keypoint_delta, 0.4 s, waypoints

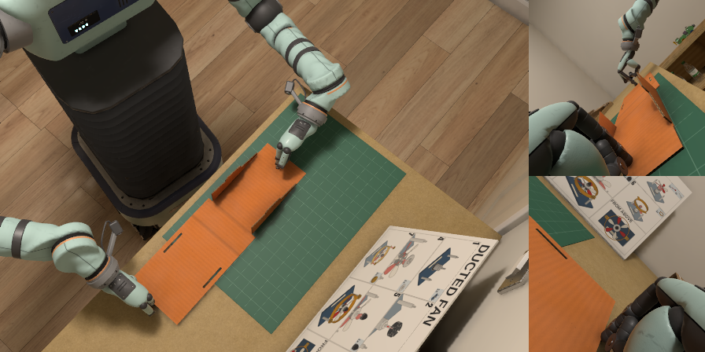R -211 1173 179, 20 97 -13, 73 -24 -64, 0, tips 18 37 68, 14 41 105, 6 37 62. L 48 1176 474, -26 86 -44, 44 51 74, 0, tips 18 -37 67, 14 -40 104, 5 -36 63. Base. Camera 1186, 1 93 36, 100 -1 0

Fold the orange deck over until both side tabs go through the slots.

R485473479539490548539490548t500500500i500502501m500500500 L499508498501501503501501503t500499501i501506497m500500500 B500500500
